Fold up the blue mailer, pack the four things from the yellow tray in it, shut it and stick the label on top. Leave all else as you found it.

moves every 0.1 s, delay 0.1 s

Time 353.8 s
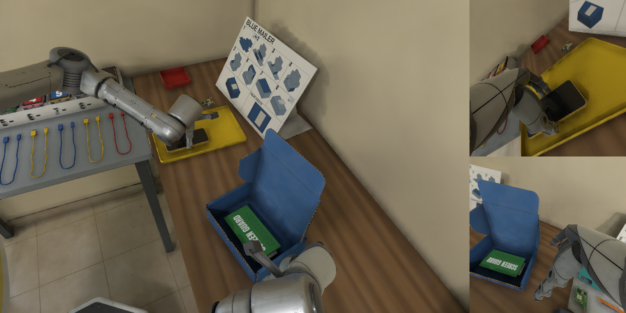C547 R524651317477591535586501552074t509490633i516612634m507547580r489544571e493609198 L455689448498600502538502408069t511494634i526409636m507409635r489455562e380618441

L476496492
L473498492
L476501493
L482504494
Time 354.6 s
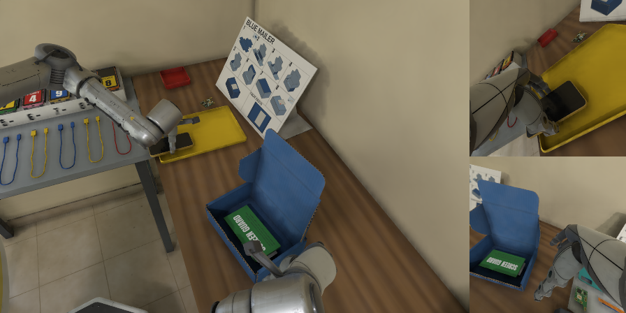C547 R524651317477591535586501552074t509490633i516612634m507547580r489544571e493609198 L442691443498600502538502408069t511494634i526409636m507409635r489455562e370619443

hold
L499504500
hold
hold
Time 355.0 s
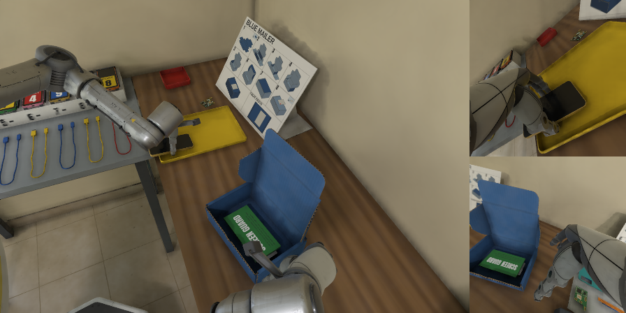C547 R524651317477591535586501552074t509490633i516612634m507547580r489544571e493609198 L442692443498600502538502408069t511494634i526410635m507410635r489455562e370619443

L499502499
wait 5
Lt500490500i499504500m500504500
Lt501484500i499507500m500507500r500499500
Lt501481499i499509499m500508499
Lt501480499m500509499r500499499
Lt501481499
Lt501481499
Lt501481499
Lt501481499
Lt501481499i499509500
Lt501481499
Lt501481499
Lt501481499
Lt500481499
Lt500481499
Lt500481499
Lt500481499
Lt500481499
Lt500481499
Lt500481499
Lt500481499
Lt500481499
Lt500481499
Lt500481499
Lt500481499
Lt500481499
Lt500481499
Lt500481499
Lt500481499
Lt500481499
Lt500481499
Lt500481499
Lt500481499
Lt500481499
Lt499481499
Lt499481499
Lt499481499
Lt499481499
Lt499481499
Lt499481499i500509499
Lt499481499
Lt499481499
Lt499481499
Lt499481499
Lt499481499
Lt499481499
Lt499481499
Lt499481499
Lt499481499
Lt499481499
Lt499481499
L499498500t499481499
L500487500t499481499
L501474499t499481499e502485504
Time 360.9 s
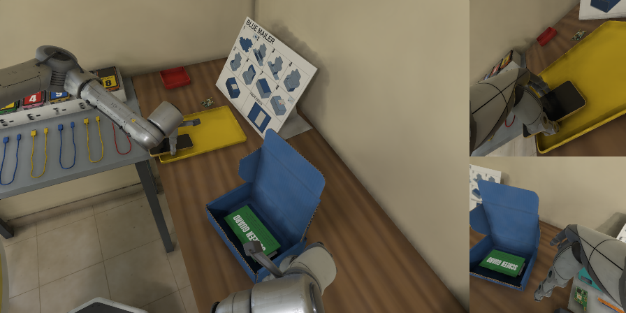C547 R524651317477591535586501552074t509490633i516612634m507547580r489544571e493609198 L442692443497600501538502408067t511493634i526410635m507410635r489454561e370619443

L502464495500502500500t499481499
L503464489500505500500t499481499
L507472480500511500500t499481499e507483503
L510480474500516501500t499481499e513480502
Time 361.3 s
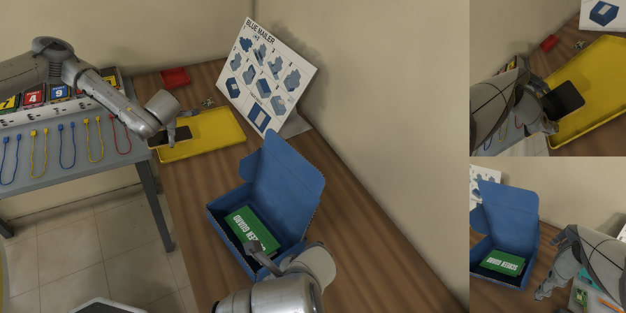C547 R524651317477591535586501552074t509490633i516612634m507547580r489544571e493609198 L443679440498600502533502406067t511493634i526410635m507410635r489454561e371611445

L512487471499519501500t499481499e512485501
L513491470499519500500t499481499e512493499
L513492469499519500500t499481499
L513492469500519500500t499481499
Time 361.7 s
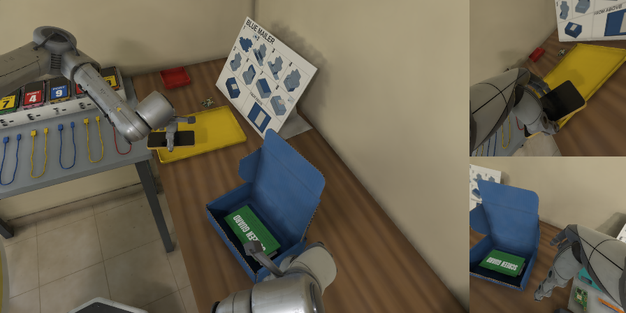C547 R524651317477591535586501552074t509490633i516612634m507547580r489544571e493609198 L449674428498600502507502400067t511493634i526410635m507410635r489454561e376607444

L513493469500519500500t499481499
L512494469499519500500t499481499
L512494468499519500500t499481499
L512493468499519500500t499481499e515498496
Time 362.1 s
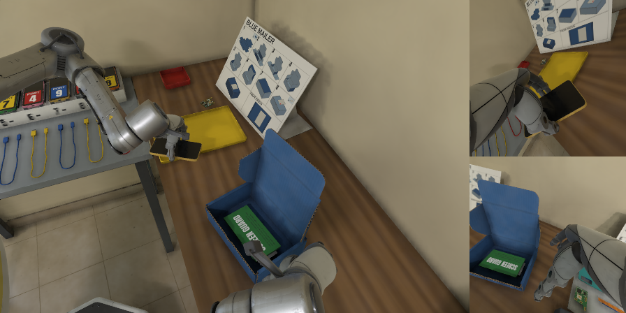C547 R524651317477591535586501552074t509490633i516612634m507547580r489544571e493609198 L455671414498600503479502402067t511493634i526410635m507410635r489454561e381608443

L512492469500519499500t499481499e514495497
L511492470500520499500t499481499
L512492471499519500500t499481499
L513492470499519500500t499481499
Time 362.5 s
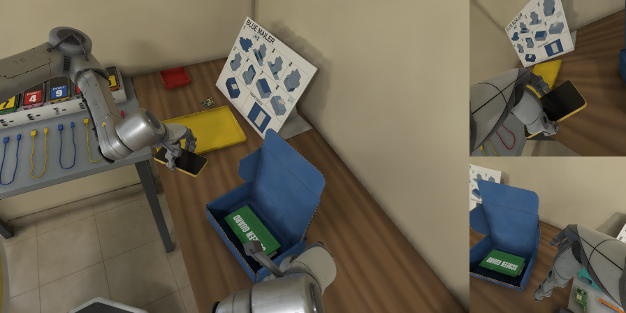C547 R524651317477591535586501552074t509490633i516612634m507547580r489544571e493609198 L460668401499600503452502413067t511493634i526410635m507410635r489454561e387606441

L516493467499519500500t499481499
L518495462499519500500t499481499e524499490
L523496457499516500500t500481499e533500485
L527497455500513499500t500481499e539504479
